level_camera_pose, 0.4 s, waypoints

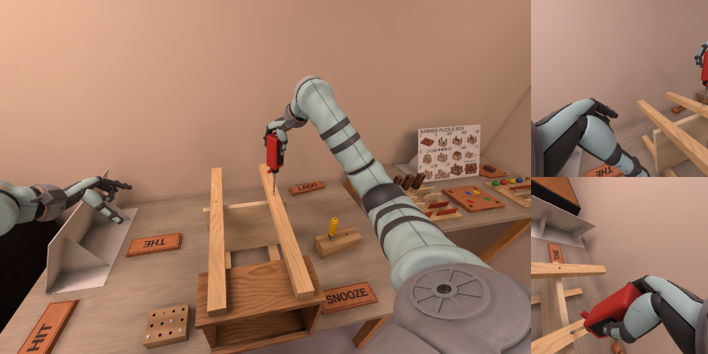R 34 305 554, -1 100 1, -65 -2 76, 35, tips 11 17 104, 19 64 105, 4 66 105. L -324 336 353, 55 79 27, 25 15 -96, 60, tips 13 10 103, 13 -88 104, 5 -36 62. Base. Head -31 35. Camera 1525, 1 59 80, 100 -1 0
R508576389499600501435498576035t500500500i500500500m500500500 L419584338555579527525515404060t500500500i500500500m500500500 B500500500 E500500

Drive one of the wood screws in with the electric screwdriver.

R508579389499600500435499576020t507542481i498472491m500483495 L419584339555579527525515404060i500499500m501500500 E501500
